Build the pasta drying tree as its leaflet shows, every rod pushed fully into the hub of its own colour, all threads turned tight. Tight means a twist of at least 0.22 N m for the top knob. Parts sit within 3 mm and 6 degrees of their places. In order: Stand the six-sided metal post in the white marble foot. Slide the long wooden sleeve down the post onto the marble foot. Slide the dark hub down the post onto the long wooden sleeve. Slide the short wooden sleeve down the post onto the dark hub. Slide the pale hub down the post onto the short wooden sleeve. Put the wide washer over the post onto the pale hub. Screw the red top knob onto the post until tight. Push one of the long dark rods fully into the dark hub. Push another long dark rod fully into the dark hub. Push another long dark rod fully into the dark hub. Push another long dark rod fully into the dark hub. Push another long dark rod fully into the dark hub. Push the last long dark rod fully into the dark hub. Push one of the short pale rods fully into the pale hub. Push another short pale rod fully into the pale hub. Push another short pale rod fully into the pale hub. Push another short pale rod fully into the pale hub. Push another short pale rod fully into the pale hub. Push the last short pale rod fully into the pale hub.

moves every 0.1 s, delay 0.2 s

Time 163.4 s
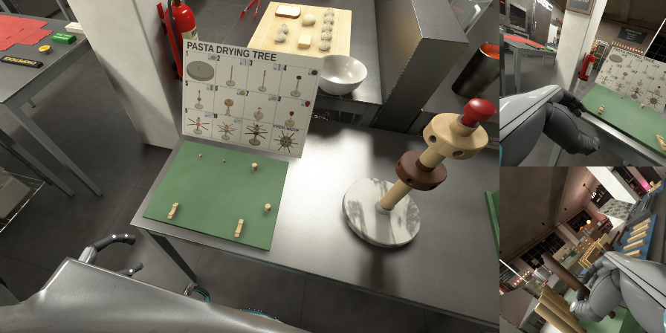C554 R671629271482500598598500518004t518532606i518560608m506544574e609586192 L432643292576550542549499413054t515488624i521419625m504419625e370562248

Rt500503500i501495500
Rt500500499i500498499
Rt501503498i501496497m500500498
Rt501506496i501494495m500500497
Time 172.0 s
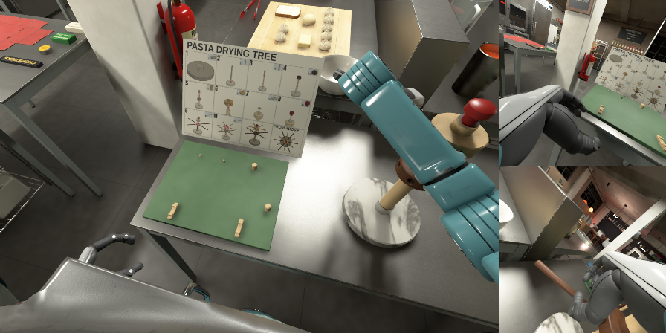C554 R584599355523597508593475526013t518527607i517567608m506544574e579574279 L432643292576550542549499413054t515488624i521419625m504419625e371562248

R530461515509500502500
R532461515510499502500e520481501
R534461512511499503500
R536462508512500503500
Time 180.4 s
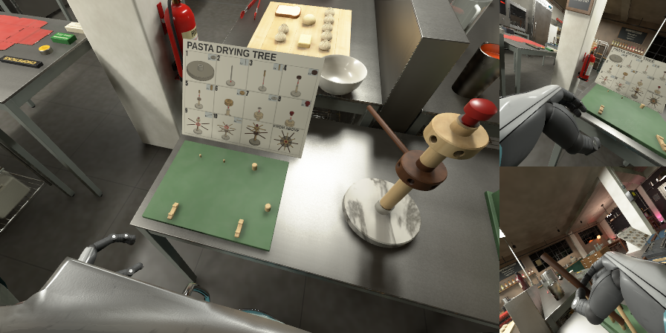C554 R629591269486514598595473518001t518535606i519556608m507545563e573584160 L432643292576550542549499413054t515488624i521419625m504419625e370562248

R452507519495490489500
R453510522494489489500
R455512525494489490500
R457513527493490490500
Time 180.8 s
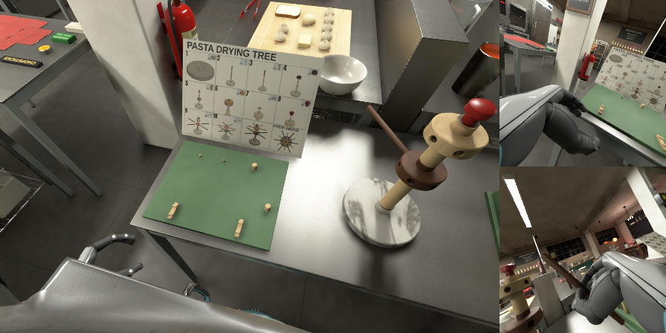C554 R608594277476525594586460533001t518535606i519556608m507545563e570585160 L432643292576550542549499413054t515488624i521419625m504419625e370562248

R458514528492490489500
R459515530492490489500
R460516532492491489500
R461516533491492488500e520516527
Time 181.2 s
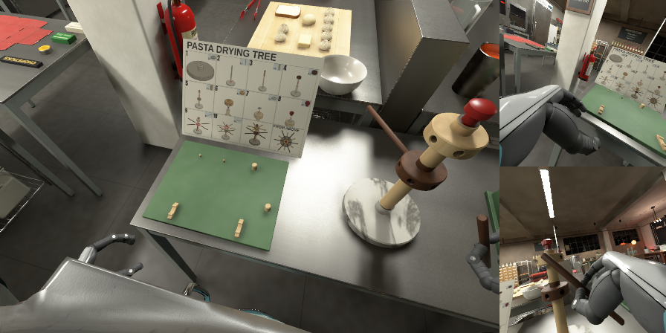C554 R590601288468539586573452548001t518535606i519556608m507545563e573590165 L432643292576550542549499413054t515488624i521419625m504419625e370562249

R461516534490492488500e523517532
R463515536490493487500e520519538
R463514538491495486500e514521544
R464512539491496485500e507522549
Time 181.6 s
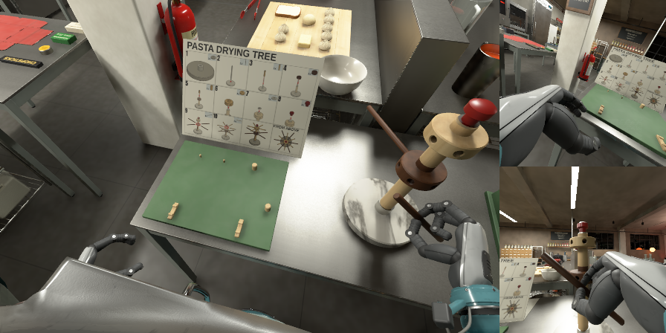C554 R573608303468556577558447562001t518535606i519556608m507545563e580598179 L432643292576550542549499413054t515488624i521419625m504419625e370562248

R466510539491497485500e498522552
R468507538492499484500e490520552
R471503536494501482500e482516550
R474499533497502482500e476512544
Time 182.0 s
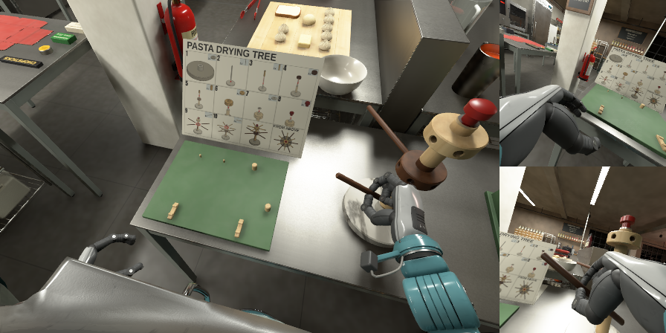C554 R559613319481570568543444570001t518535606i519556608m507545563e578608200 L432643292576550542549499413054t515488624i521419625m504419625e370562248

R478495530499503482500e476508540
R481492528500504482500e485504539
R484490526501504483500e496499540
R491491519502504486500e506496533
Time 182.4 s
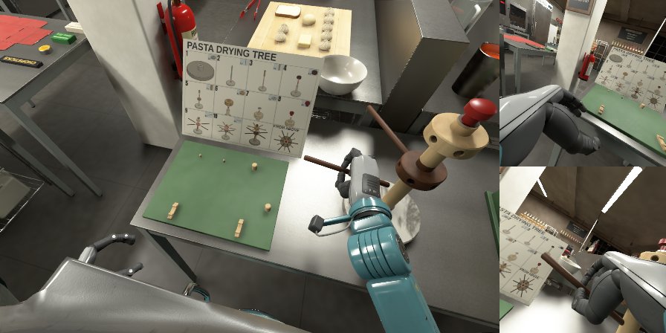C554 R550611332504574567530435570001t518535606i519556608m507545563e569612218 L432643292576550542549499413054t515488624i521419625m504419625e370562248

R502493510502503490500e514495522
R508496504501502494500e515496511
Ri502492495
hold
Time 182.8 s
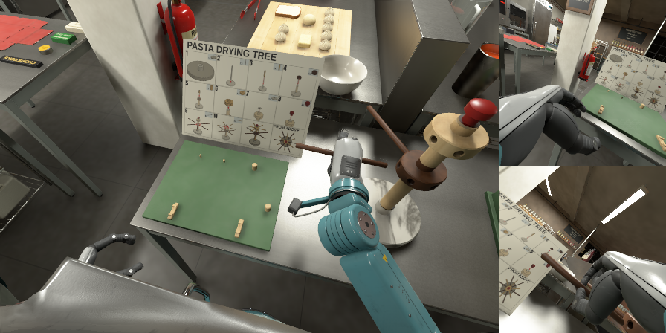C554 R550608338519571568522430567001t518535606i519556608m507545563e573610228 L432643292576550542549499413054t515488624i521419625m504419625e370562248

hold
R506499501499501499500
R512499502499502499500
R514499500500502500500
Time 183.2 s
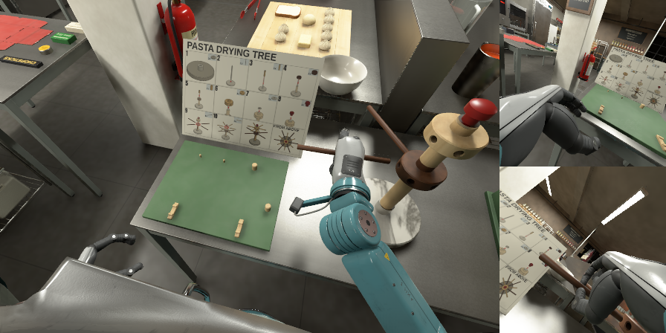C554 R551608338520571567522430568001t518535606i520555608m507545563e574610229 L432643292576550542549499413054t515488624i521419625m504419625e370562248

R514499497
R514500495
R515500496
R515500496
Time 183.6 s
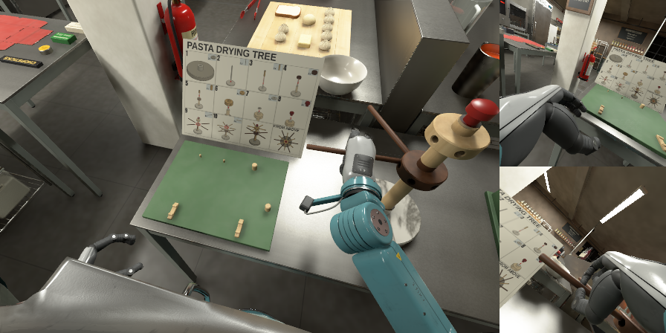C554 R557607337521571567523430567001t518535606i520555608m507545563e577609227 L432643292576550542549499413054t515488624i521419625m504419625e370562248

R514500496
R510500497
hold
hold
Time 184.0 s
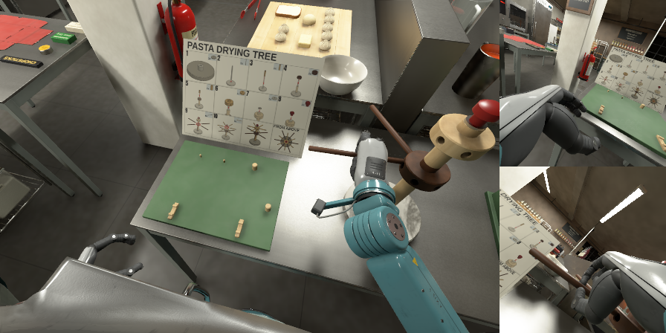C554 R561607336521571567523430567000t518535606i520556608m507545563e580609225 L432643292576550542549499413054t515488624i521419625m504419625e371562248

hold
R497501502
R491500504
R486500504e491501508
R485500504e492501508
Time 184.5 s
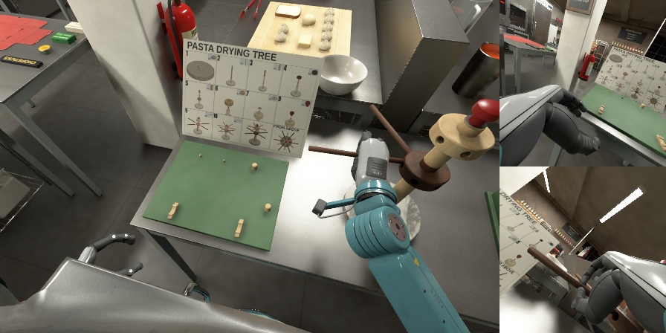C554 R560607337522571567523430567000t518535606i520556608m507545563e578609226 L432643292576550542549499413054t515488624i521419625m504419625e370562249

R490500503
hold
Rt501506498
hold
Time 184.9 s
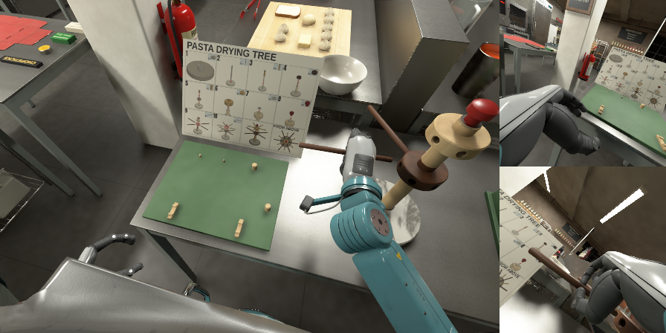C554 R555607338522571567524430567000t518535606i520556608m507545563e576609228 L432643292576550542549499413054t515488624i521419625m504419625e370562248

hold
hold
R503500498500501501500
R505500497501501503500
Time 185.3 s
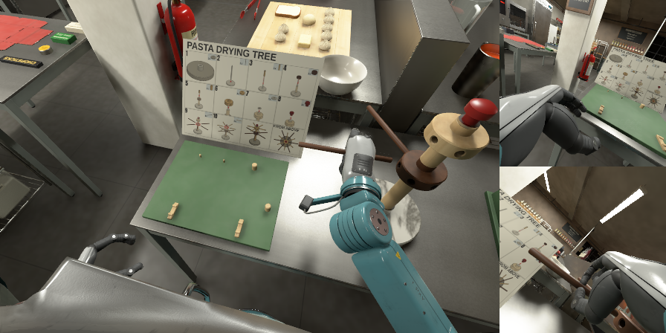C554 R555607338522571567523430567001t519535606i520556608m507545563e576609228 L432643292576550542549499413054t515488624i521419625m504419625e370562248

R507500496501501504500
R509499496501501504500
R511500496501501502500
R512500496
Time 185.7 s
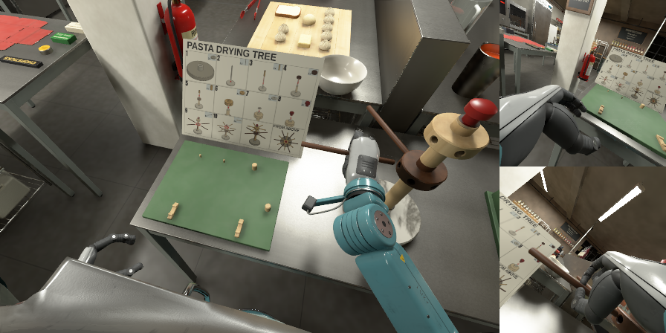C554 R557607337519571567527430566001t519535606i520556608m507545563e577609226 L432643292576550542549499413054t515488624i521419625m504419625e370562248

R513499496
R513499496
R511500496
R510500497
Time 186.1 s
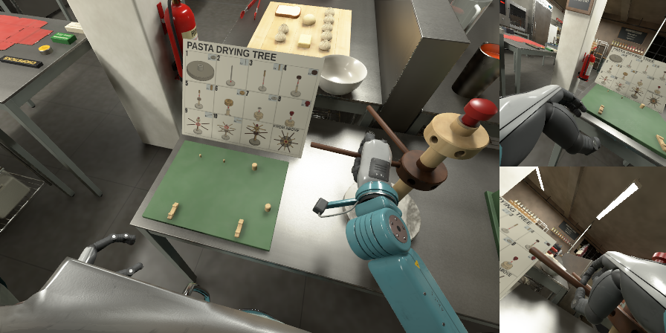C554 R563607335519571568528430565001t519535606i520556608m507545563e581608223 L432643292576550542549499413054t515488624i521419625m504419625e370562248

R506500498
hold
hold
hold
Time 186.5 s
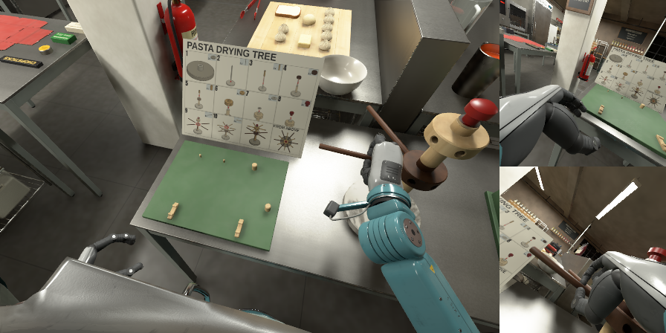C554 R566607334519571568529430565001t519535606i520556608m507545563e583608221 L432643292576550542549499413054t515488624i521419625m504419625e370562248

Rt501503499i500496498
Rt501500500i500499500
Rt500499500i500501500
Rt499498500i500502500
Rt499497500i500502499
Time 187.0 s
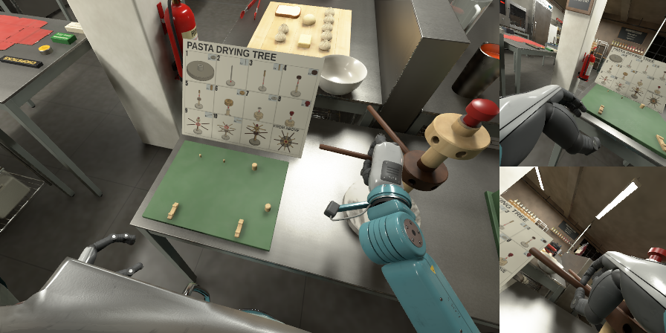C554 R566607334519571568529430565001t519534606i520556608m507545563e583608221 L432643292576550542549499413054t515488624i521419625m504419625e370562248

Rt500497500i500503500m500500501
Rt499493500i499509500m500499505
Rt499495501i498509500m500498507
Rt499497500m500499507
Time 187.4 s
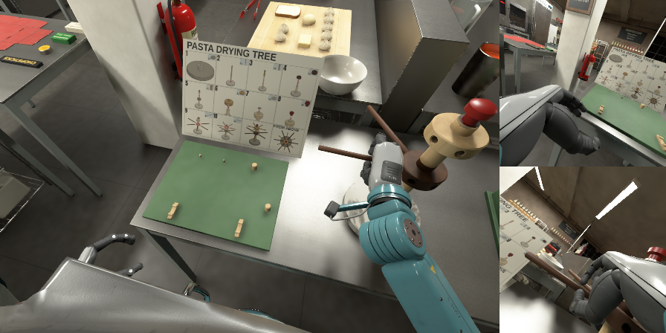C554 R566607334519571568529430565008t518529606i519561608m507545564e583608221 L432643292576550542549499413054t515488624i521419625m504419625e370562248

Ri499502500m500500506
R499496496m500500504
R497489489m500500503
R495488482500499503500e507498490
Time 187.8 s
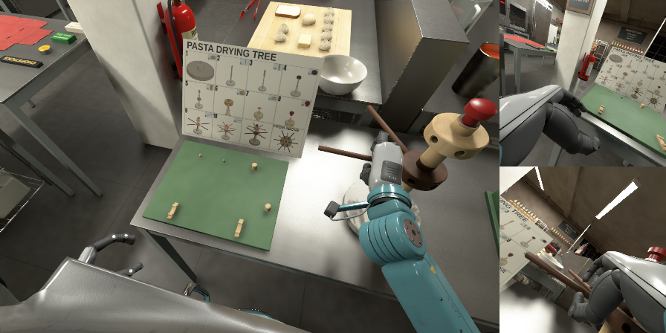C554 R566606333519571568529430565013t517526606i518567608m507543573e583608221 L432643292576550542549499413054t515488624i521419625m504419625e370562248

R494494478500496508500e511496482
R494503477500493512500
R496510477500492515500
R500513477501492517500
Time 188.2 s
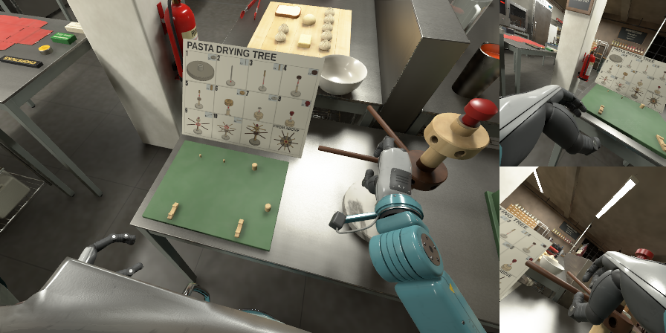C554 R563604325508572569532433567013t517526606i518567608m507543574e587606214 L432643292576550542549499413054t515488624i521419625m504419625e370562248

R505513477502493518500
R511511476503496518500
R518508476505498518500
R525506475506501518500
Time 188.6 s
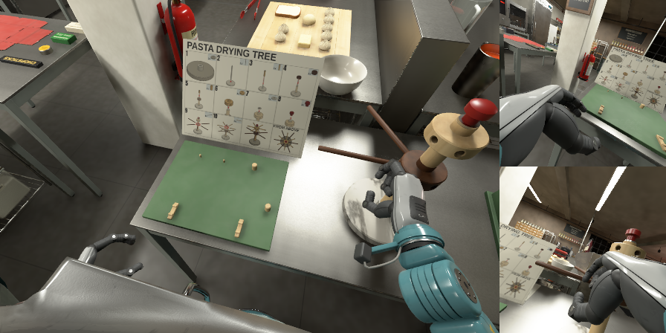C554 R564609314483569570542441569013t517526606i518567608m507543574e593601198 L432643292576550542549499413054t515488624i521419625m504419625e370562248

R530504475506503518500
R533502474506505518500
R535501473506506517500
R536500472506507516500
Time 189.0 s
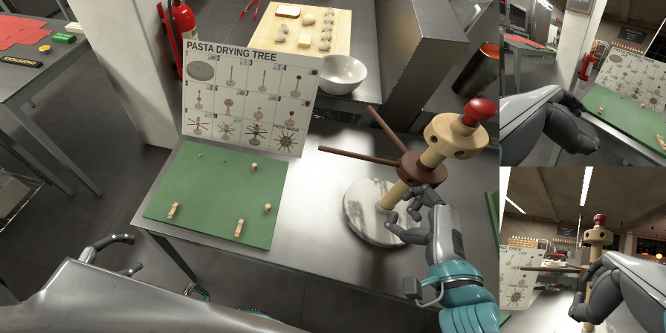C554 R576610304468556577559449562013t517526606i518567608m507543574e588596180 L432643292576550542549499413054t515488624i521419625m504419625e370562248

R537499471507508516500
R537497469507508516500
R536497467507509516500
R535497465507510515500
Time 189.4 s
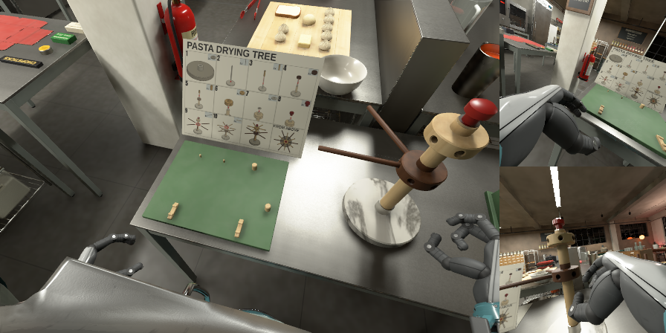C554 R592609291465540585577460551013t517526606i518567608m507543574e577592168 L432643292576550542549499413054t515488624i521419625m504419625e370562248

R534496463508510515500
R533496462508510514500e474493488
R531496463507510514500e477493490
R527497467506508512500
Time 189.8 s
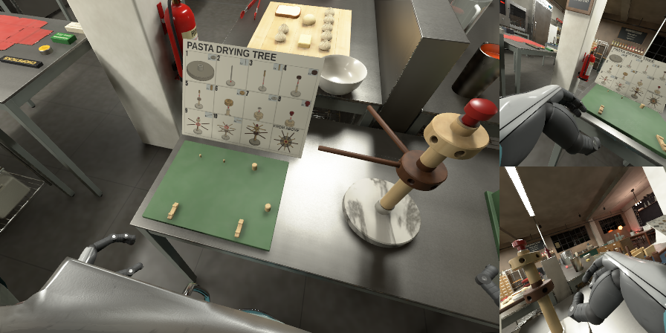C554 R607606275470522593590474535013t517526606i518567608m507543574e566588161 L432643292576550542549499413054t515488624i521419625m504419625e370562248

R522497473506507509500
R514498482504505506500
R506499492
R501500499501501501500
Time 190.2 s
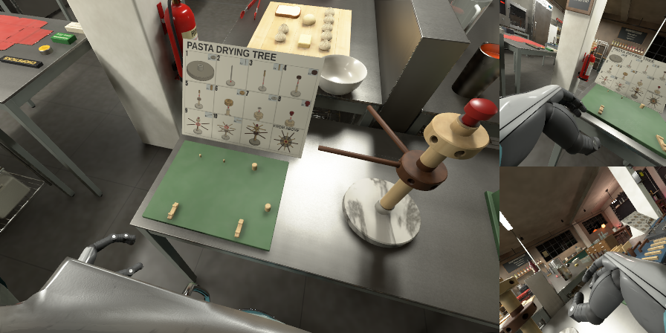C554 R617604263478511597596485524013t517526606i518567608m507543574e561585158 L432643292576550542549499413054t515488624i521419625m504419625e370562249

hold
R500500500500500500500
R500500500 B500497502
B499487507
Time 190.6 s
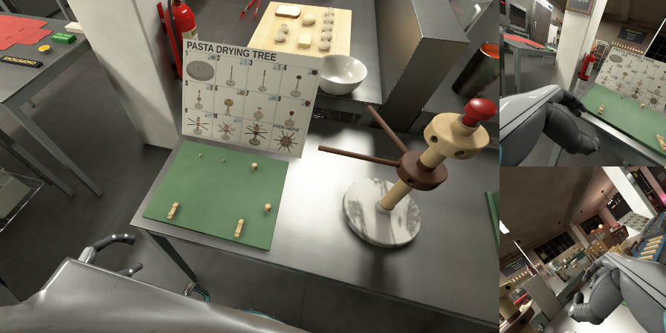C554 R617604263478510597596486523013t517526606i518567608m507543574e561585158 L432643292576550542549499413054t515488624i521419625m504419625e370562248

B499474514
B499461522
B498451528
B498444531
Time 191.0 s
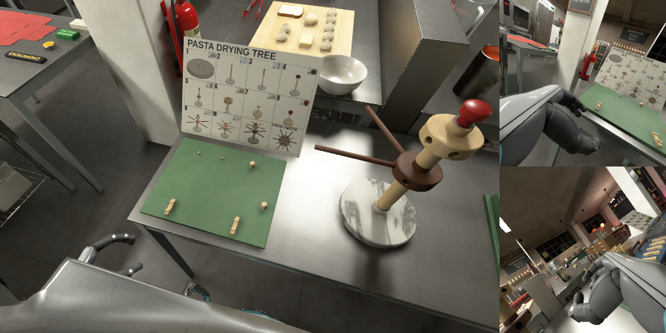C554 R617604263478510597596486523013t517526606i518567608m507543574e561585158 L432643292576550542549499413054t515488624i521419625m504419625e371562249

B499441533
B499441534
B499444532
B498450528
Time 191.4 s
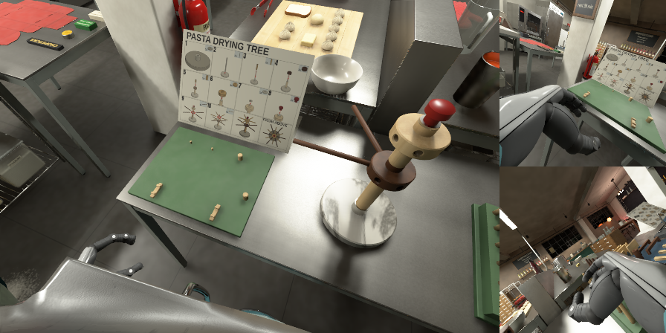C554 R617604263478510597596486523013t517526606i518567608m507543574e560585158 L432643292576550542549499413054t515488624i521419625m504419625e370562249

B498460523
B499471517
B500484509
hold
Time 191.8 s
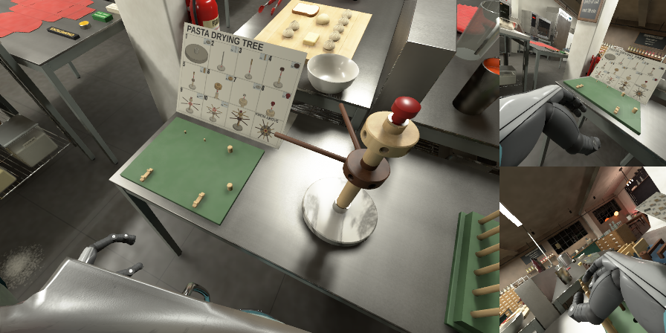C554 R617604263478510597596486523013t517526606i518567608m507543574e560585159 L432643292576550542549500413054t515488624i521419625m504419625e370562249

hold
hold
hold
hold
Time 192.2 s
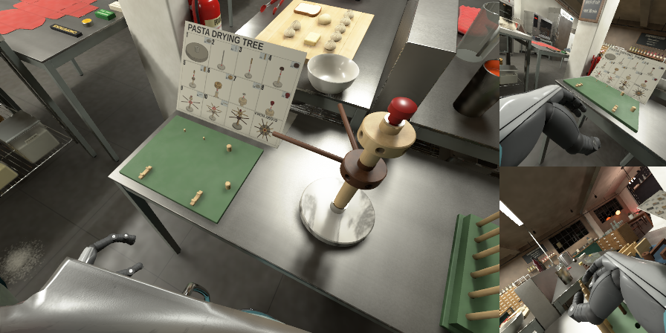C554 R617604263478510597596486523013t517526606i518567608m507543574e561585158 L432643292576550542549499413054t515488624i521419625m504419625e371562248

hold
hold
R513511500502501502500
R527523501503502504500
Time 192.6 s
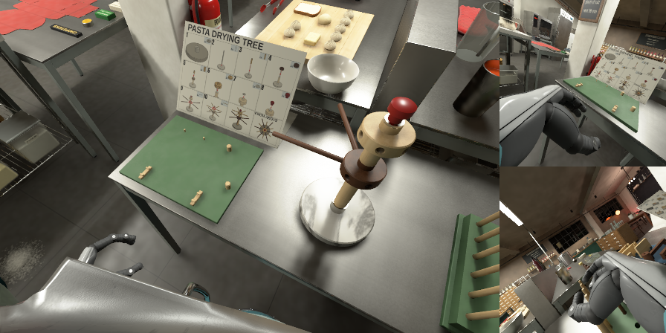C554 R617604263478510597596486523013t517526606i518567608m507543574e561585158 L432643292576550542549499413054t515488624i521419625m504419625e370562248

R534532501503502506500
R535537500502502507500
R535539499502502507500
R533537500502503506500
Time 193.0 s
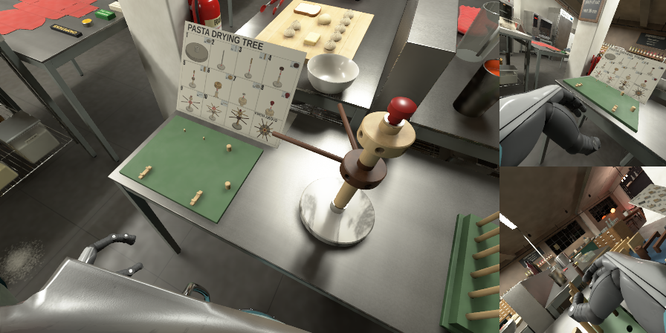C554 R630617263480504598598493520013t517526606i518567608m507543574e569592166 L432643292576550542549499413054t515488624i521419625m504419625e370562248

R523527508501502505500
R511515517500501503500
R503506514
hold
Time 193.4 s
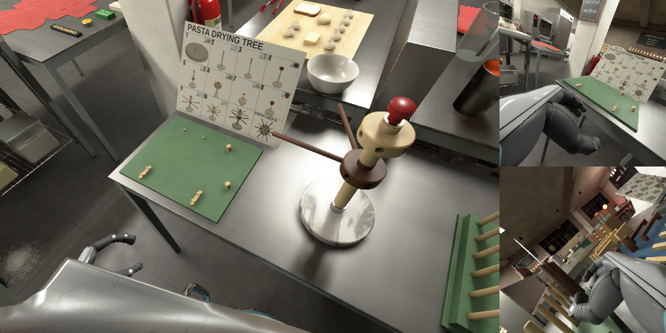C554 R640628267482500598598499518013t517526606i518567608m507543574e576597175 L432643292576550542549499413054t515488624i521419625m504419625e370562248

hold
hold
R499501508501501500500
R497501516
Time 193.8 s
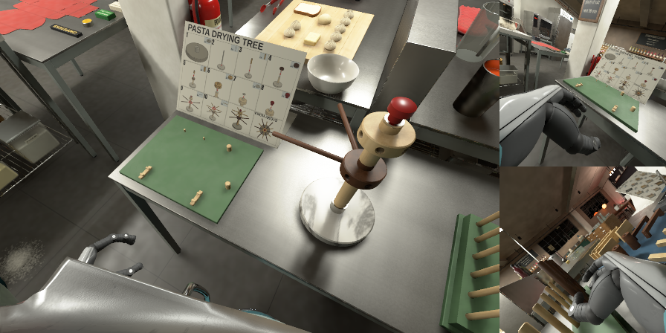C554 R640629268482501598598500518013t517526606i518567608m507543574e577598176 L432643292576550542549499413054t515488624i521419625m504419625e370562249

R496500518
R497500515500500501500
R499500509
R500500503500500500500
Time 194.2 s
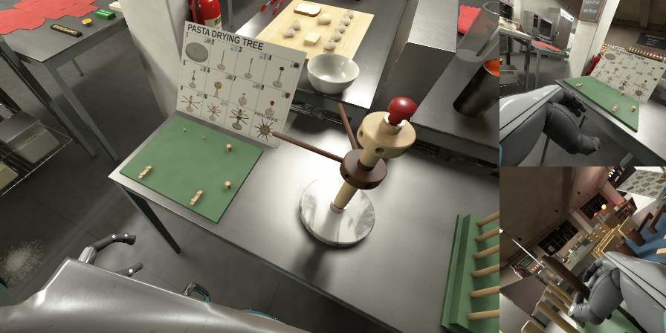C554 R639629275483499599599500517013t517526606i518567608m507543574e576600180 L432643292576550542549499413054t515488624i521419625m504419625e370562248

hold
hold
Rt500505500i500495500
hold
Ri500495500
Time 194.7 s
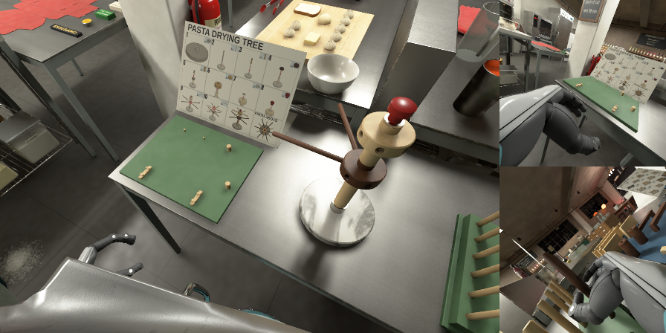C554 R639629276483499599599500517012t517527606i518566608m507543574e576601181 L432643292576550542549499413054t515488624i521419625m504419625e370562248

Rt500502500i500495500
Ri500495500
Rt501502500i501495500
Rt501503500i501495500
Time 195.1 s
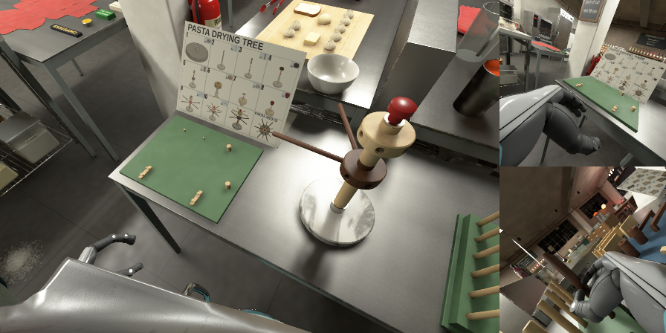C554 R639629275483499599599500517004t517532606i518559608m507543574e576601181 L432643292576550542549499413054t515488624i521419625m504419625e370562248

Rt500504500i501495500
Rt500501499i500498498
Rt500503497i500496496m500500498
Rt501507496i501494495m500500497
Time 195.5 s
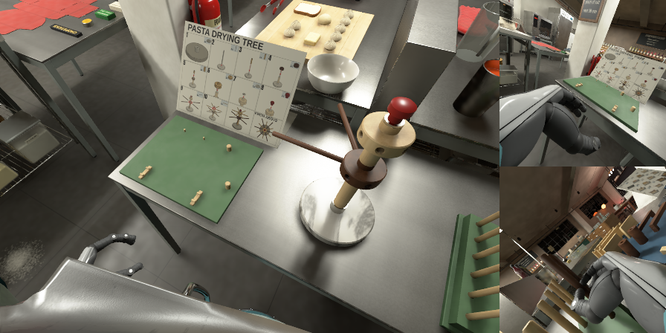C554 R639629275483499599599500517001t518533607i519556609m507543574e576601181 L432643292576550542549499413054t515488624i521419625m504419625e370562248

Rm500500497
R500495500t501507497i502492497m500500497
R500485500m500500497
R499477499i501492496m500500497e498494489
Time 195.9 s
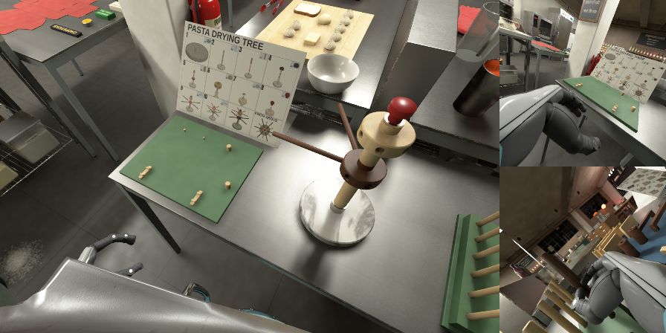C554 R639628275483499599599500517000t518534606i519556608m507543571e576600180 L432643292576550542549499413054t515488624i521419625m504419625e370562248

R499473499500500499500m500500497
R495471500499499495500
R487471500497496489500t500508496m500500497
R482472500496495485500
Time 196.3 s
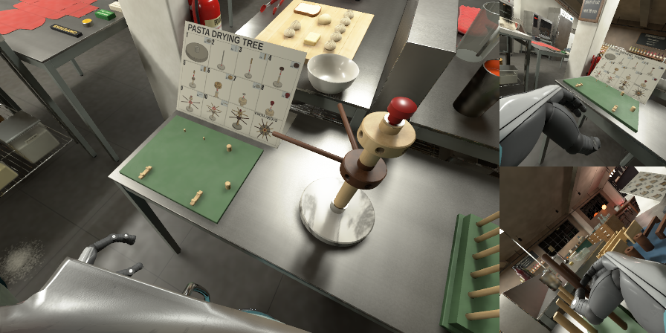C554 R638617275483501598598497517000t518534606i519555608m507544567e576597175 L432643292576550542549499413054t515488624i521419625m504419625e370562248

R481472500496495483500m500500497
R481473502496495482500
R481475504497494482500
R482476507497494482500m500502499
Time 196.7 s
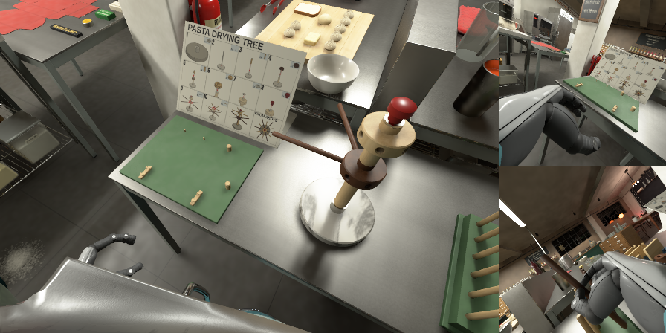C554 R630606276477512597593475525000t518534606i519555608m507544564e575593169 L432643292576550542549499413054t515488624i521419625m504419625e370562248

R483477511496494482500
R485479516496494483500
R487482521497494483500
R489485526497494483500
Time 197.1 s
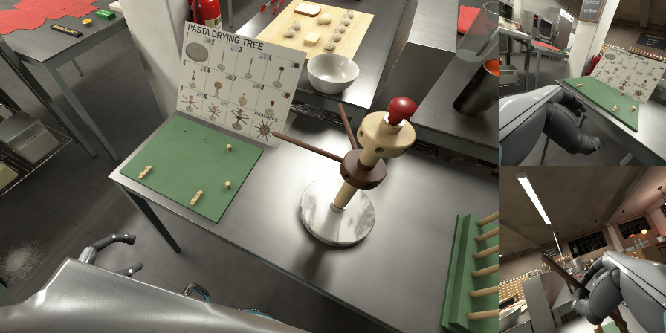C554 R623596280474525593581453535001t518534606i519555608m507545563e579589167 L432643292576550542549499413054t515488624i521419625m504419625e370562249

R491487531497494483500
R493490537497493483500
R494493542498493482500
R495497546498493483500
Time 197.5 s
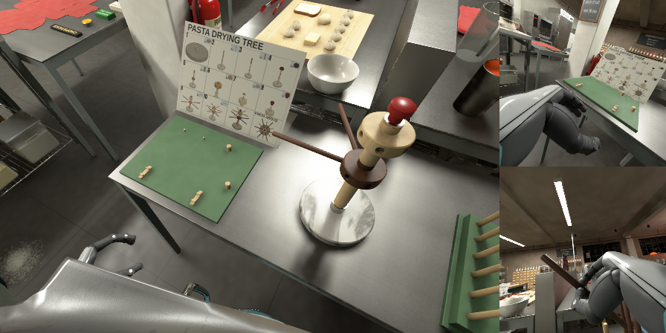C554 R618591293473536589563436545001t518534606i519555608m507545563e592589173 L432643292576550542549499413054t515488624i521419625m504419625e370562249

R496500550498492483500
R496503552498491484500
R496507553498491485500e527499551
R496510553498491485500e520499553
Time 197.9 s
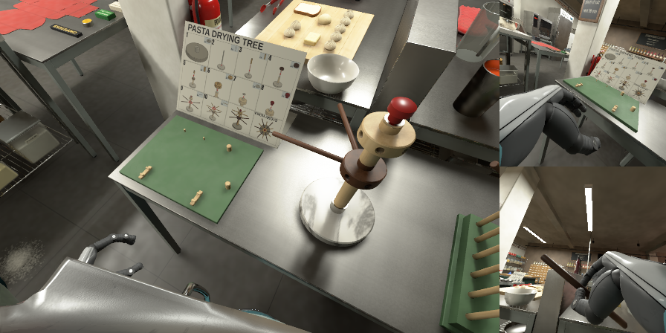C554 R616591315472545585539424552001t518534606i519555608m507545563e606589192 L432643292576550542549499413054t515488624i521419625m504419625e370562248

R494512552498490485500e514499555
R491514548497489486500e509498553
R487517542497487486500
R482517534497486487500
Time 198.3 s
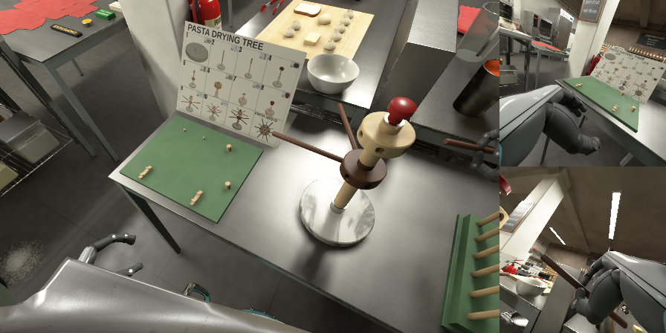C554 R613596336471553579513420559001t518534606i519555608m507545563e612589215 L432643292576550542549499413054t515488624i521419625m504419625e370562248

R477516524497486488500
R474515515497486489500
R471514509497486489500
R471511502497488491500
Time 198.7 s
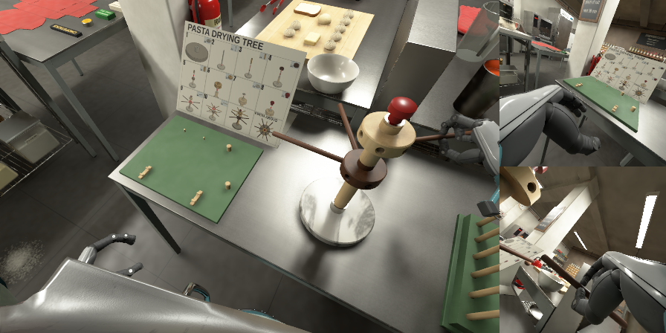C554 R604604347466562571486422561001t518534606i519555608m507545563e612588230 L432643292576550542549499413054t515488624i521419625m504419625e370562248

R472507496498491494500
R479504494499495497500
R490502496
hold
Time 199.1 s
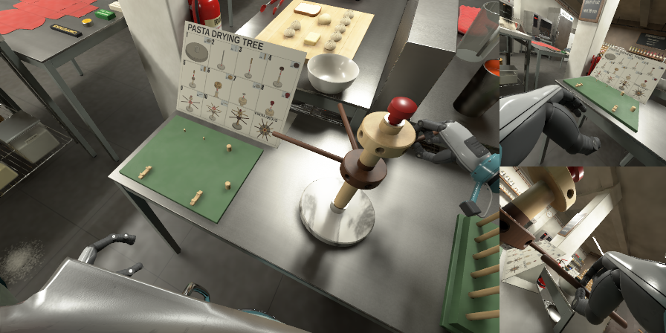C554 R593607347463567564470426560001t518534606i519555608m507545563e613586232 L432643292576550542549499413054t515488624i521419625m504419625e370562249

hold
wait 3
R500499501
hold
hold
